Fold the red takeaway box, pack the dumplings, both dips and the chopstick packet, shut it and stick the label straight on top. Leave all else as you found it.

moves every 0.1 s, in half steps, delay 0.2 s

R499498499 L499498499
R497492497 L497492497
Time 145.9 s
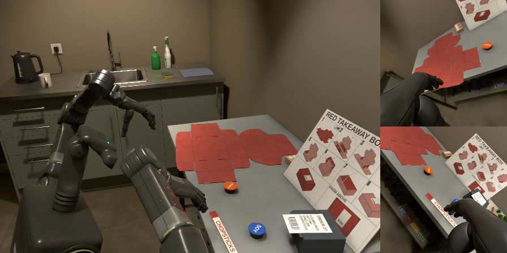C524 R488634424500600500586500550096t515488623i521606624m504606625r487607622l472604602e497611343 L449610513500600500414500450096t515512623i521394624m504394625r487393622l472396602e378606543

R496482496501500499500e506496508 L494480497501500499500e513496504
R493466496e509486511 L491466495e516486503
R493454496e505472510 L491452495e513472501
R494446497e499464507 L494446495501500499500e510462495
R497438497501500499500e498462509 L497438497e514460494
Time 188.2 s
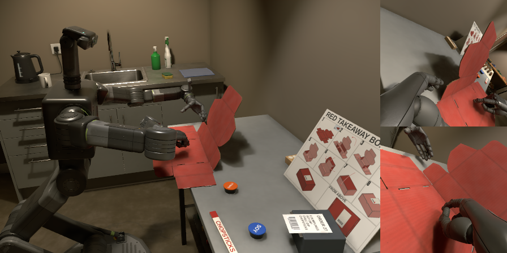C524 R486657560516598511579481559000t532578594i528606623m505540564r490538559l478537554e472596462 L501644635466531411406480528096t515512623i521394624m504394626r487393622l472395602e419626665

R536456476485474522500 L497494500531504477500
R534456477485474522500e488444495 L497494497533504479500
R537454477484474523500 L496494499533504479500
R537454477484474523500 L496494496534504477500
R534458477484474523500 L494494497531504477500
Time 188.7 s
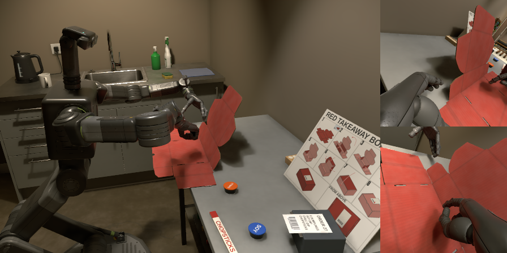C524 R494646554496600500565503576000t532578594i529610621m505540564r490538559l478537554e469581458 L501644635472559424404490528096t515512623i521394624m504394626r487393622l472395602e415622669

R530458479487474520500 L496494496530504479500
R520470483492482515500 L497496497521502486500
R505486491496492507500 L499496499510500492500
R498498496
hold
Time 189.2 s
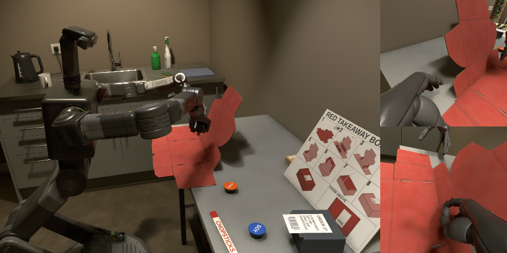C524 R501637549480597487548521585000t532578594i529610621m505540564r490538559l478537554e470580461 L501644636482579441404499529096t515512623i521394624m504394626r487393622l472395602e411621672

hold
hold
L498498496
L500500497
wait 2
L497498497
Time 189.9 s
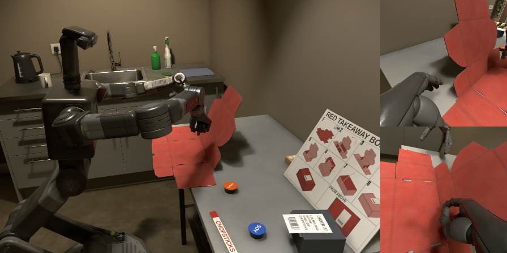C524 R501637549480597487548521585000t532578594i529610621m505540564r490538559l478537554e470580462 L501645636482579441404500529096t515512623i521394624m504394626r487393622l472395602e411621672

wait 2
B497501499
B487503497
B471507493
B457512490
B448515488
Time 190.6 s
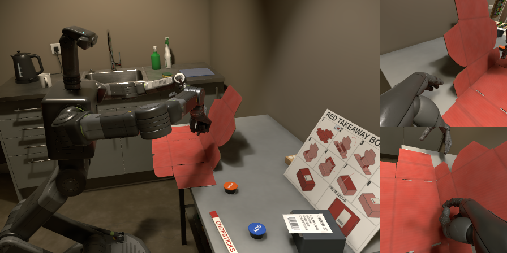C524 R499638548480597487549522585000t532578594i529610621m505540564r490538559l478537554e464580461 L500645635481579441404499529096t515512623i521394624m504394626r487393622l472395602e406621672

B444515487
B447514487
B457512489
B470509493
B485504497
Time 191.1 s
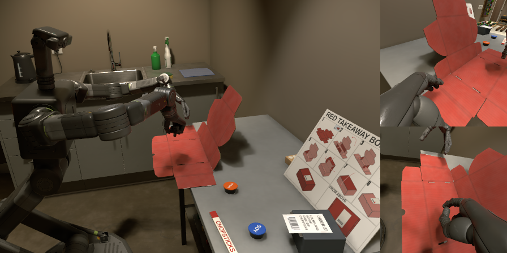C524 R467636545480597488553521582000t532578594i529610621m505540564r490538559l478537554e433580460 L472644632479579442406500534096t515512623i521394624m504394626r487393622l472395602e385621673

hold
hold
hold
hold
hold
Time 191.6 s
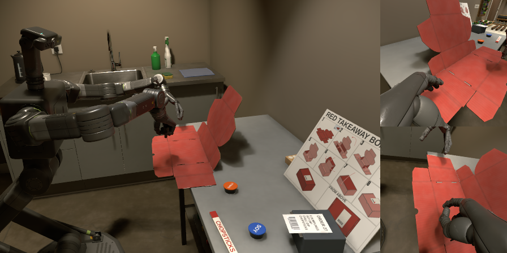C524 R465637545479597488553521582000t532578594i529610621m505540564r490538559l478537554e428580460 L470645632478579442406500534096t515512623i521394624m504394626r487393622l472395602e382621673

hold
hold
hold
hold
hold
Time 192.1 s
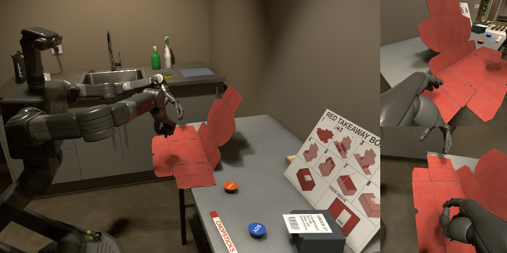C524 R465637545480597488553521582000t532578594i529610621m505540564r490538559l478537554e428580460 L470645632479579442406500534096t515512623i521394624m504394626r487393622l472395602e381621673

hold
Lt511493502i500495498m500498499
Lt543467499i502485493m500487497r500494498
Lt559437483i504470481m500473492r498486495l497496497
Lt544415463i505471479m500463484r497472485l493489491
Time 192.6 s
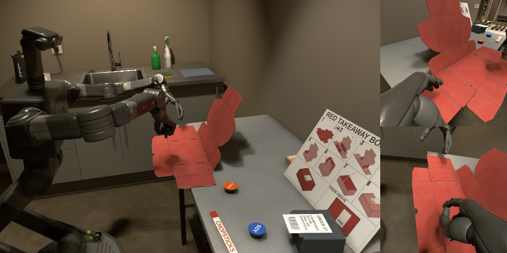C524 R465637545480597488553521582000t532578594i529610621m505540564r490538559l478537554e428580460 L470644632479579442406500534096t522508624i521392623m504393625r487393622l472395602e381621673

Lt500415453i504477479m500472484r496471480l489481483
Li502487486m500485489r497480484l492487487
Lt486478487i500497497m500491492r498493494
Lt493496499i501500500m500499499l498498497
Lt495505508i502510509m500534519r501517513l499501500
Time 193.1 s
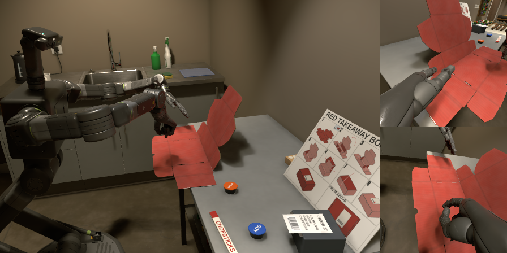C524 R465637545480597488553521582000t532578594i529610621m505540564r490538559l478537554e428580460 L470645632479579442406500534031t563401578i527358599m504352607r483359601l462381590e381621673

Lt488512514i503516514m501590511r504571517l503533515
Lt480517514i502526518m501603467r507600481l513572500
Lt477515509i501519511m501568440r506580447l516576466
Lt484510505m500522451r503533445l507545450
Lt493505501i500502500r501504473l505511467
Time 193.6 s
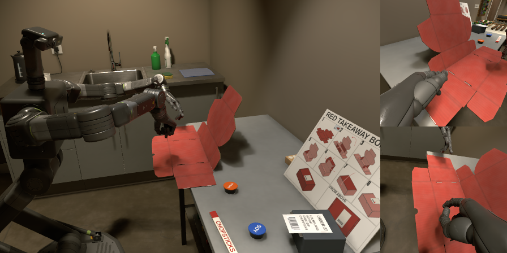C524 R465637545480597488553521582000t532578594i529610621m505540564r490538559l478537554e428580460 L470645632479579442406500534000t544414593i529383619m505453599r488449604l473438601e381621673

Lt499503501i500500499m500500494r500500492l503498487
R501498499 Lt500502499i500498498r500499495
R536502505496496504500 Ll501499497
R579506515490492508500 L501498499r500499498
R603510523486490509500 L527512500500498500500i501496498
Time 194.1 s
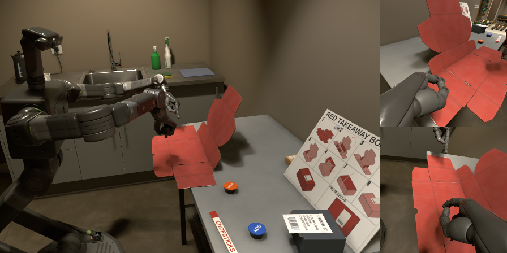C524 R465637545480597488553521582000t532578594i529610621m505540564r490538559l478537554e429581462 L470645632479579442406500534000t533422595i528394624m505460564r490463560l478463555e381621673

R605510525488488508500 L561526501500496500500
R593510522490490508500e526520621 L582536502500494500500
R577514516490492508500 L586536500501492499500
R563520514490494505500 L583536497501490499500
R539540517494500503500 L579540488501484499500
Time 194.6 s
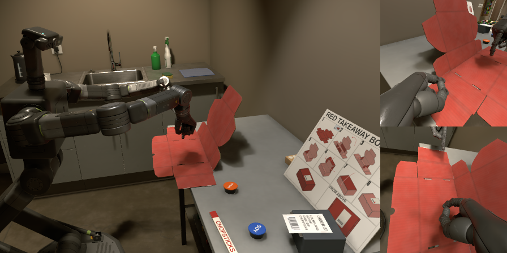C524 R489640550473593477544533584000t532578594i529610621m505540564r490538559l478537554e437586489 L482650632480578441405500532000t533422594i528394624m505460564r490463559l478463554e394622664

R521558519497504500500 L573544477501480499500
R506564514499506499500 L553540462501484499500
R499558510500506497500 L534528450501494499500
R499544504 L509514449501504499500
R497534500 L488502457501508499500
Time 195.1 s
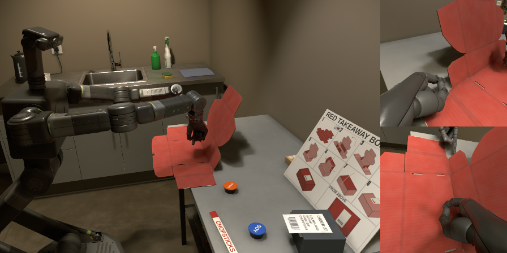C524 R496653555471592474544538582000t532578594i529610621m505540564r490538559l478537554e437595503 L500661626487578439402500521000t533422594i529394624m505460564r490463559l478463554e406622650

R497518497 L463486475500510500500
R494516497 L446474494501510501500e458506549
Ri499502499 L441470487507502498500i501496497e441504565
Ri499503499 L446474470514492494500i501496497
L451476447519484491500i501496496
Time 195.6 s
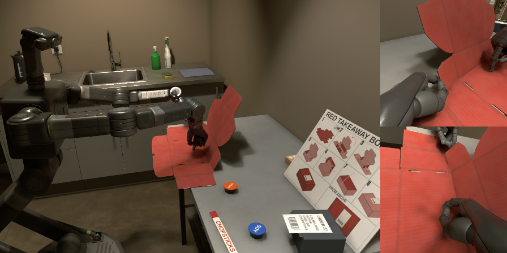C524 R497656555472593476545535582000t532578594i529607622m505540564r490538559l478537554e438597502 L493659621483579441404500527000t533422594i528393624m505460564r490463559l478463554e399625657

R494514495i499503499 L459478435524480489500i501496496
Ri499504499 L470480426526476489500i501497496
Ri499506499 L481484423526476489500i501498497
L492488420529476489500i501497497
Ri498507498 L505496420529476489500i501500499
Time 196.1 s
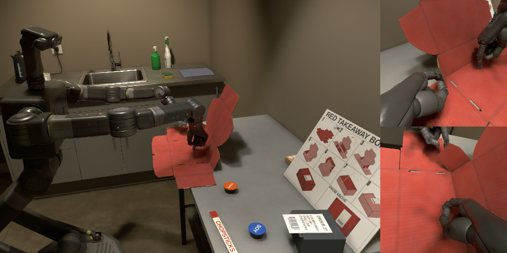C524 R497656555472593477545534582000t532578594i529607622m505540564r490538559l478537554e438598502 L483654607501591458401505510000t533422594i528389619m505460564r490463559l478463554e390622667

Ri498506498 L519504425528474490500
L529514429527472492500i501501501
Ri498506497 L541522440521474495500i501501502
Ri498507497 L550528451517480496500i502501502
Ri498507497 L541524473511488499500i501502502
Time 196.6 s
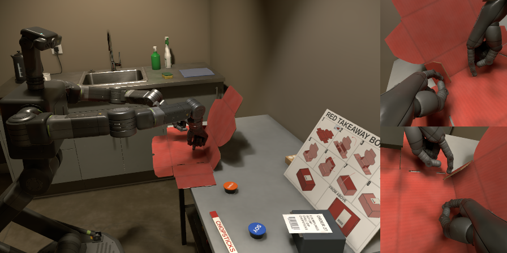C524 R497656555472593477545534583000t532578594i529607623m505540564r490538559l478537554e438598502 L488656590515597481401513490000t533422594i529389619m505460564r490463559l478463554e402624654

Ri498508496 L521512486
Li501500500
Ri497508496 L499500501i500500501
Ri497509497 L497496503
L495490506497502500500i499501501
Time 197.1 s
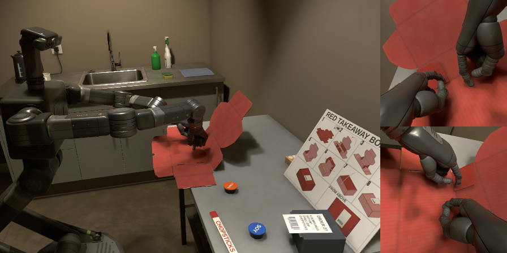C524 R497656555472593477545534583000t532578594i529608621m505540564r490538559l478537554e438598502 L493659586516598486402514485000t533422594i530390621m505460564r490463559l478463554e407625647

L487468520496508499500e486482530
L481442539491512498500e473470554
L483422555490514496500i499499499
L490418559490514496500
L485432546495510493500
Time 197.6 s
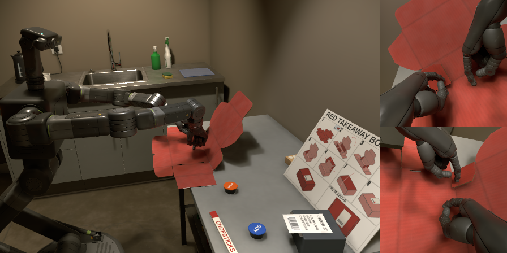C524 R496656555472593477545534583000t532578594i529609622m505540564r490538559l478537554e438598502 L490650592516597481402515491000t533422594i529391622m505460564r490463559l478463554e403620655

L470456524499506489500
L442490496508500483500
L414518473513494480500
Ri498509496 L395534458517492478500
L389538453517492475500e473540506
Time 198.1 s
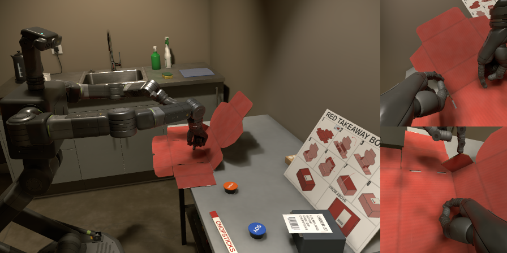C524 R496656555472593477545534583000t532578594i528609622m505540564r490538559l478537554e438598502 L483641598525595481403524495000t533422594i528390621m505460564r490463559l478463554e394620664

L392540453517490475500e484546491
L396544451519490476500e496554475
L423534463515492484500
L462516479507496493500
hold
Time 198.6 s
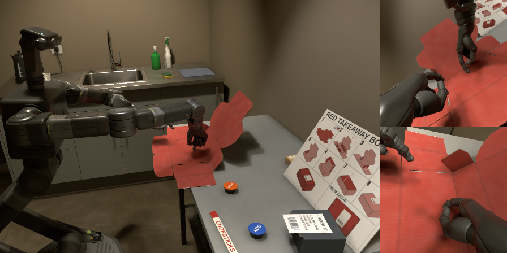C524 R496656555472593477545534583000t532578594i528610621m505540564r490538559l478537554e438598502 L457651587545589497411545493000t533422594i528390621m505460564r490463559l478463554e390631662

Ri499507497
hold
hold
hold
L503500503
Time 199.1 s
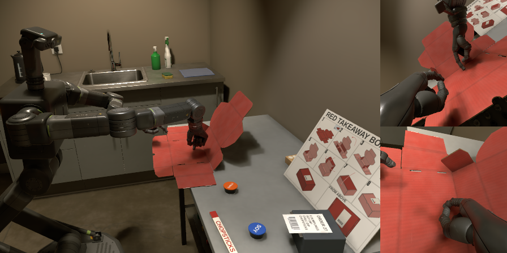C524 R496656555472593477545534583000t532578594i529610621m505540564r490538559l478537554e438598502 L454652586546589499412546493000t533422594i528390621m505460564r490463559l478463554e391632661

hold
L503502503
hold
hold
hold
Ri499507498 L464520478511494494500
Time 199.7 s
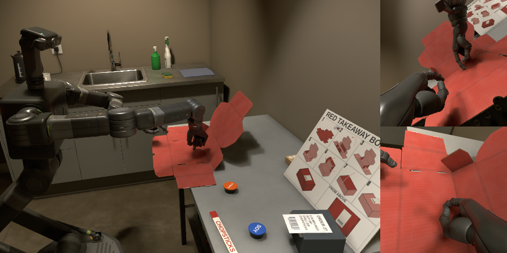C524 R496656555472593477545534583000t532578594i529610621m505540564r490538559l478537554e438598502 L455652586546589499412546493000t533422594i528390621m505460564r490463559l478463554e390632661

L427542458521488486500
L404556442526484480500
Ri499509496 L408558444524486479500e500596405
L429566457518494484500e466590437
L455578475512506490500e434572478
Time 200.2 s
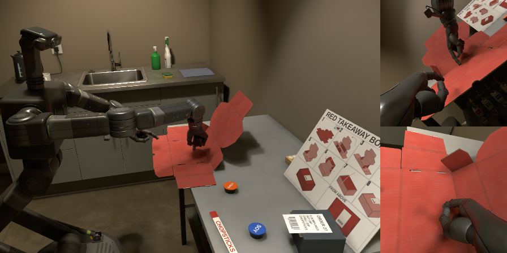C524 R496656555472593477545534583000t532578594i529610622m505540564r490538559l478537554e438598502 L440661578556582516418557493000t533422594i528390621m505460564r490463559l478463554e392647647

Ri499509496 L486582495507516495500e427540520
L509578505503522500500e450506541
Ri499507496 L537542512500516500500e485482538
L556498513e515474522
L550452508e529472510
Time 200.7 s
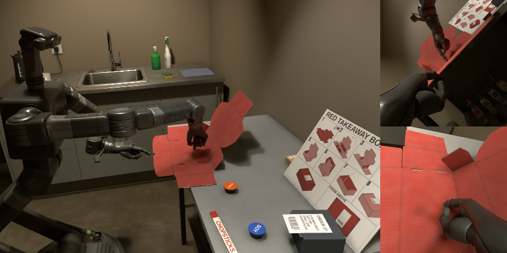C524 R496656555472593477545534582000t532578594i529615619m505540564r490538559l478537554e438598502 L438678576561578514421561505000t533422594i528390621m505460564r490463559l478463554e380655649

Ri499502499 L530424503e531474504
Ri499501499 L530410503499500501500i501499500e536468503
Ri499499500 L544414505500500506500i501496499e541464499
Ri500497501 L564426507498498514500e549458496
Ri500496502 L580438510498496523500i500494498e555454490
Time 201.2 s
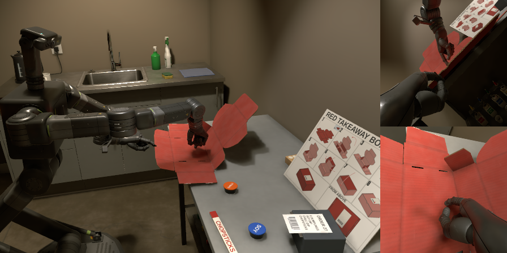C524 R497655555473594478546533583000t532578594i528619617m505540564r490538559l478537554e438597502 L446663577560579514420560505000t533422594i529394623m505460564r490463559l478463554e388648651

Ri500494503 L593462511499494531500i500494498e553456483
Ri500493504 L594482513499494534500e547462481
Ri501489506 L574500508497496527500i501492497e533474481
Ri502485508 L548506506498496517500i502487496
Ri505483509 L527504503498498509500i503484495
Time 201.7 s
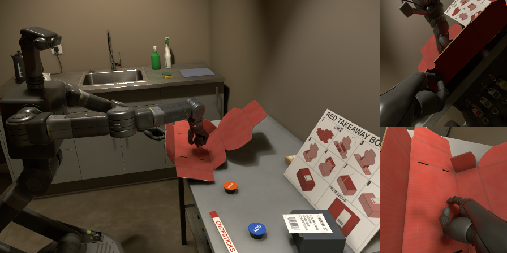C524 R498655555474594480548531582000t532578594i523627612m505540564r490538559l478537554e438597501 L465656579539591515408539503000t533422594i527404625m505460564r490463559l478463554e399639647

Ri506480510 Li503482494
Ri508477511 Li503480493
Ri508475512 Li503479492
Ri509472512 Li503478491
Ri509470513 Li503477491
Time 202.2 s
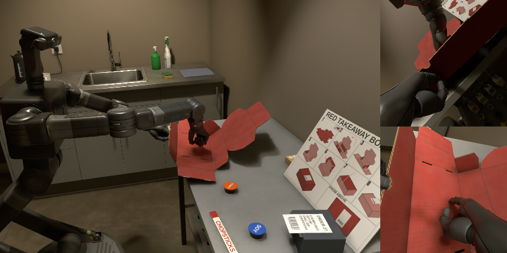C524 R498655556474595480549531582000t532578594i522627612m505540564r490538559l478537554e438597501 L466657580537592514407537502000t533422594i527402625m505460564r490463559l478463554e400638647

Ri510468513 Li503477491
Ri510466513 Li503476490
Ri509465513 Li503475489
Ri509464512 Li504474488
Ri508463511 L510492504497498503500i504473488
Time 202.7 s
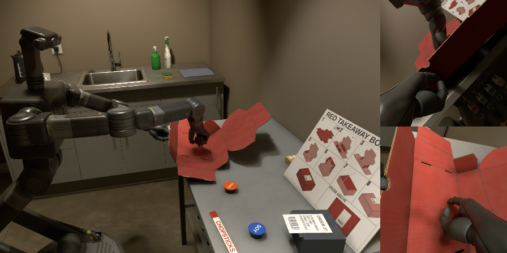C524 R499654556474595481550530581000t532578594i525624615m505540564r490538559l478537554e438597501 L466657579537592514407537502000t533422594i527400625m505460564r490463559l478463554e400638647

Ri507464510 L506488505495498509500i504473487
Ri506462510 L499476510487498518500i504472486
Ri504462509 L491466516477498525500i504472485
Ri502463508 L473458527470500527500i503472484
Ri500463507 L452458538469504523500i501474485
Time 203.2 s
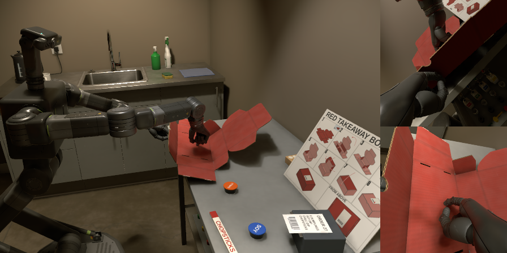C524 R499654556474595483550528582000t532578594i532616618m505540564r490538559l478537554e438597501 L464655581526596506404526500000t533422594i531392622m505460564r490463559l478463554e399637649

Ri499463507 L435468557470504516500
Ri496465506 L428480573472502510500i499480487e407484591
Ri495471504 L434498575482500505500i498484488e399482587
Ri494482501 L442510566490498499500i497488491e403480571
L450520555i498493494
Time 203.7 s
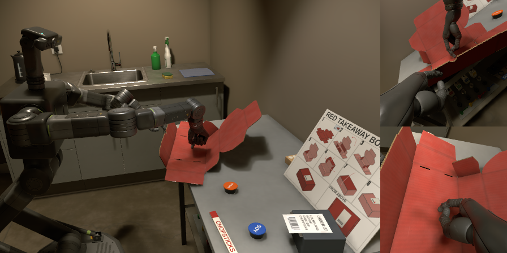C524 R497657556472593478546534582000t532577596i534583626m505540564r490538559l478537554e438598502 L447651596512598483401512500000t533422594i531370610m505460564r490463559l478463554e382634667

Ri496495501 L453520549500498497500i499506505
Rt501502498i497498501 L468514533i500516511
Ri497501501 Li500517511
Ri497504500 Li500512507
Ri497507500 Li499510505
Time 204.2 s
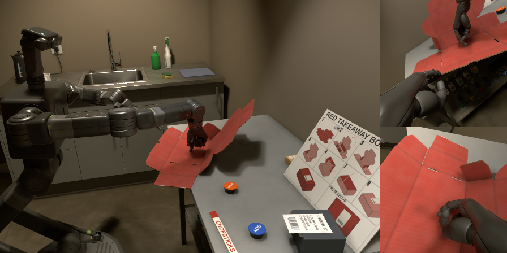C524 R496657555472593475545536582000t532576597i532583626m505540564r490538559l478537554e438598503 L440655604514597483401514498000t533422594i530380617m505460564r490463559l478463554e366630676

Ri496510500 Li499507503
Ri498516499
Ri496514499
Ri496517498 L500500500
Ri496518497
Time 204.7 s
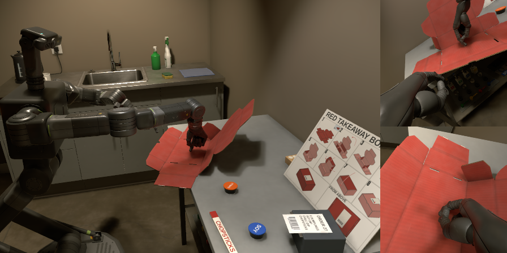C524 R496656555471593475544536582000t533577596i529587626m505540564r490538559l478537554e437598503 L440655604514598483401514498000t533422594i529390621m505460564r490463559l478463554e367630676

Ri496520496
Ri496521495 L500500497
Ri497522495
Ri498520495
Ri499520494
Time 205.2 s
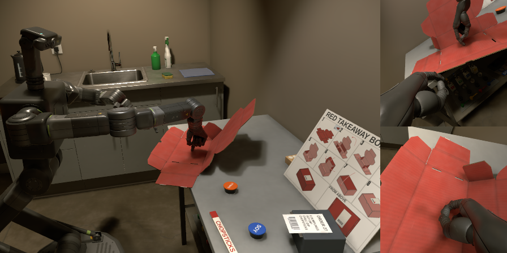C524 R496656555472593476544535582000t533578595i525596625m505540564r490538559l478537554e438598503 L440655604514598483401514498000t533422594i529390621m505460564r490463559l478463554e366630677

Ri500521492
Ri500521492 Lt500504505i499501500m500501502
Ri501520491 Lt498521520i497502501m500503516r500502509l500501503
Ri501517491 Lt491557532i495504503m500481549r499498535l501504521
Ri501513492 Lt486571525i494503503m499451557r497462560l498486547
